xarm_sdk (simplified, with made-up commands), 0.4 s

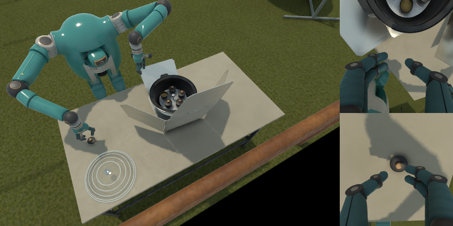R 520 -258 84, 1 1 -100, -6 -100 -1, 33, tips 0 -26 146, 12 25 147, -12 24 147. L 380 218 322, 0 1 -100, 82 -58 0, 33, tips 0 26 145, 12 -24 146, -12 -25 147. Base. Camera 1215 -30 1185, -46 25 -85, 48 88 0
right.set_servo_cartesian([519.7, -258.1, 84.1, -179.2, -0.3, -3.2])
right.set_gripper_position(222)
right.move_thumb(0.0, -25.6, 145.6)
right.move_index(11.5, 24.7, 146.6)
right.move_middle(-11.5, 24.2, 146.7)
left.set_servo_cartesian([380.0, 217.7, 321.7, -179.8, -0.5, 54.7])
left.set_gripper_position(223)
left.move_thumb(0.0, 25.7, 145.3)
left.move_index(11.5, -24.4, 146.2)
left.move_middle(-11.5, -24.6, 146.6)
base.move(0.0, 0.0, 0.0)

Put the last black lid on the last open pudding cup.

right.set_servo_cartesian([518.5, -258.6, 75.6, -179.2, -0.3, -3.3])
right.set_gripper_position(184)
right.move_thumb(0.0, -20.6, 145.6)
right.move_index(11.5, 19.7, 146.6)
right.move_middle(-11.5, 19.2, 146.7)
left.set_servo_cartesian([379.1, 216.1, 322.7, -179.7, -0.4, 54.9])
left.set_gripper_position(225)
left.move_thumb(0.0, 26.5, 145.2)
left.move_index(11.5, -24.3, 146.3)
left.move_middle(-11.5, -23.9, 146.7)
base.move(0.0, -0.1, 0.0)
